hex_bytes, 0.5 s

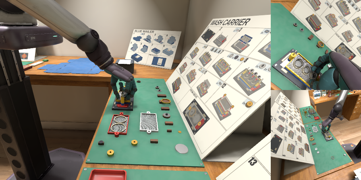R -42 260 549, 0 100 -1, 100 0 9, 22, tips 15 28 124, 24 64 125, 6 67 125, -10 41 62, -22 40 56. Base. Camera 1186, 1 39 92, 100 -3 0

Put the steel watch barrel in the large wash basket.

8018067947EB810803C747FF81080780080E8008008008008017FA82B80F7F8820800800800
